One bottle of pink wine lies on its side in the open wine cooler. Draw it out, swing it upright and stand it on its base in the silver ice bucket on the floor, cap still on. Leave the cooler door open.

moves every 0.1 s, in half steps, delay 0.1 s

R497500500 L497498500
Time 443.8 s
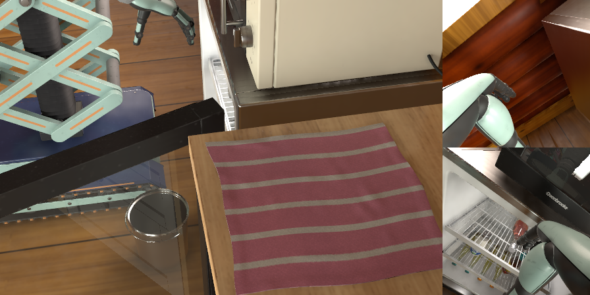C543 R459693554499600501598500517096t515488623i521606624m504606625r487607622e353632534 L501680684500600500402500483096t515512623i521394624m504394625r487393622e432661743

R497504500 L497504500
R497518500e526522493 L497518500e502524493
R496536498e524540495 L497536500e502542493
R496548498e524554495 L497548500e502554493
R499542498e523552493 L497542500e502552493
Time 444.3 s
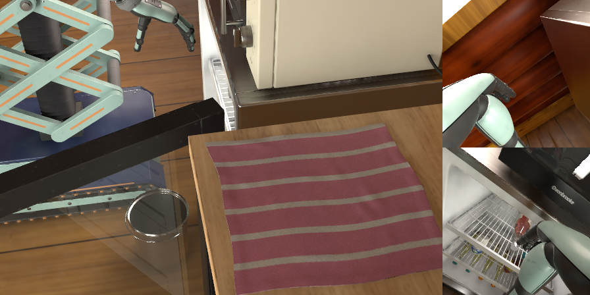C543 R458699554499600501598501517096t515488623i521606624m504606625r487607622e353635534 L501685684499600500402499482096t515512623i521394624m504394625r487393622e432664743

R497532500e523544493 L497532500e502542493
R497516500e523526493 L497516500e502526493
hold
hold
R496500498
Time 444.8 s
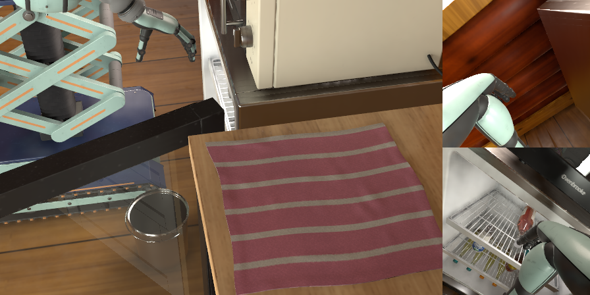C543 R459704554499600501598500517096t515488623i521606624m504606625r487607622e353643534 L501691684500600500402500483096t515512623i521394624m504394625r487393622e432672743

hold
hold
R500502500502504499500
R507508502502508499500
R515520505502512499500
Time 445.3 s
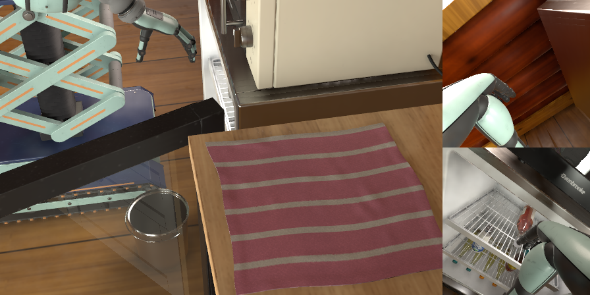C543 R459705554500600501599500515096t515488623i521606624m504606625r487607622e353643534 L501691684499600500402500483096t515512623i521394624m504394625r487393622e432672743

R522530510503518497500
R529540512506526498500
R536546511507532496500
R540550513506534495500
R541550514508534493500
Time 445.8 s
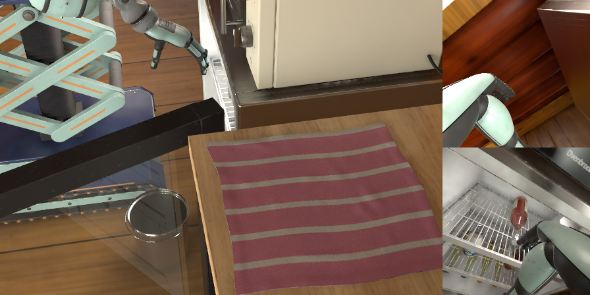C543 R467714557502600505600498494096t515488623i521606624m504606625r487607622e362640534 L501691684500600500402500482096t515512623i521394624m504394625r487393622e432672743

R541546514509534492500
R540544513509536489500
R540542513508536488500
R540536513508534485500
R539530509508532485500
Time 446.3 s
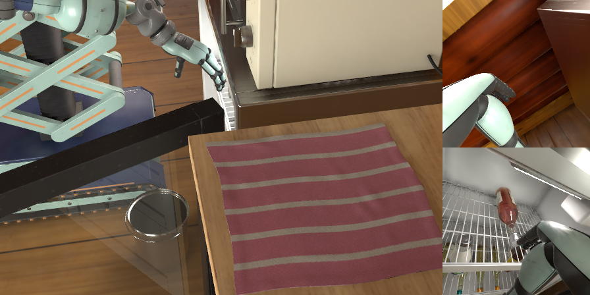C543 R479726561513599511593492463096t515488623i521606624m504606625r487607622e376651530 L501691684499600500402500483096t515512623i521394624m504394625r487393622e432672743

R536528508508532482500
R532524507510530481500
R528522505510530478500
R526518499510530478500
R520516496510528478500
